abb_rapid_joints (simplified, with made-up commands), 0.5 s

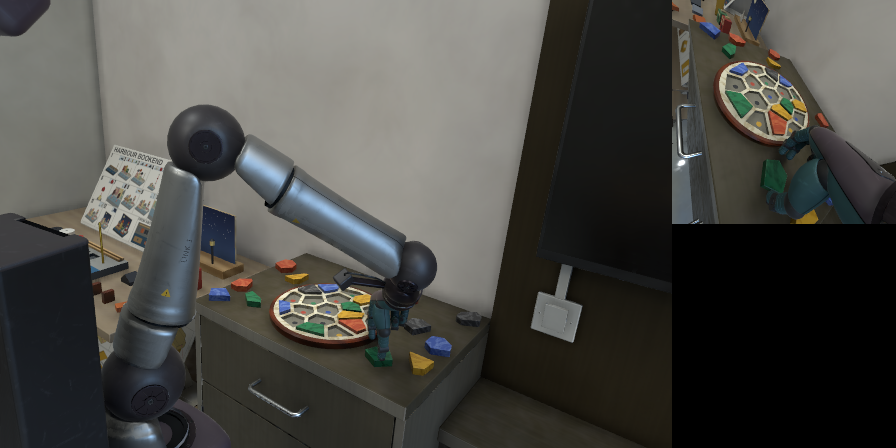R joints 32 16 -18 105 48 63 -106, 418 -214 39, 0 0 -100, 84 54 0, 53, tips 15 13 124, 23 81 126, 6 81 126, -10 40 66, -21 39 60. Torso joints 533. Base. Camera -351 -512 548, 84 44 -32, 48 -87 6
MoveAbsJ [31.9,16.2,-17.7,105.3,48.1,62.8,-106.0], v10, fine, tool0;
g_MoveTo 53.4;
Set_thumb [14.9,12.8,124.1];
Set_index [23.2,81.1,125.6];
Set_middle [6.2,81.1,125.6];
Set_ring [-9.5,39.9,65.6];
Set_little [-21.5,38.9,59.9];
Set_torso [533.5];
Set_base [0.0,0.0,0.0];

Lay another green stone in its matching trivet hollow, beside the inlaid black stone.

MoveAbsJ [32.3,17.9,-17.2,106.6,49.5,61.0,-108.4], v20, fine, tool0;
g_MoveTo 53.1;
Set_thumb [15.0,12.8,124.1];
Set_index [23.2,81.2,125.6];
Set_middle [6.1,80.6,125.6];
Set_ring [-9.5,39.9,65.1];
Set_little [-21.3,38.9,59.9];
